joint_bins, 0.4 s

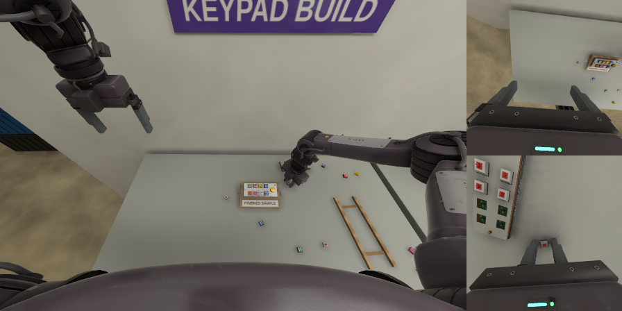R joints 85 41 -120 81 -56 1 12, 504 -273 16, 0 0 -100, -88 -48 0, 29. L joints -17 141 35 109 -78 48 137, 432 275 431, 0 0 -100, 0 -100 0, 110. Torso joints 850. Base. Head 0 51. Camera 132 0 695, 62 0 -78, 0 -100 0

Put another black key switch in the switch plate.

128 128 128 128 128 128 128 0 128 128 128 128 128 128 128 255 128 128 128 128 128 128
